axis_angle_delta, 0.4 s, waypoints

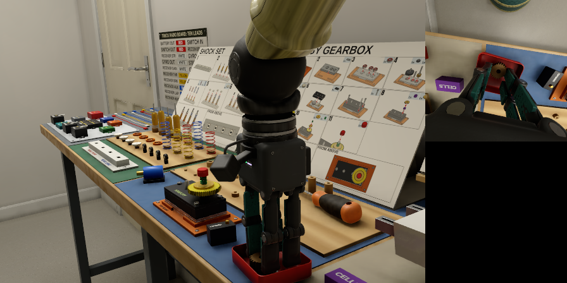R 633 -277 25, 0 1 -100, 46 89 1, 28. Camera 214 -556 291, 73 64 -24, 65 -76 -6

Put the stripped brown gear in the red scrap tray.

position: 0.0 0.0 -0.5; rotation: 0.02 -0.99 0.12 0.1; gripper: 2.1
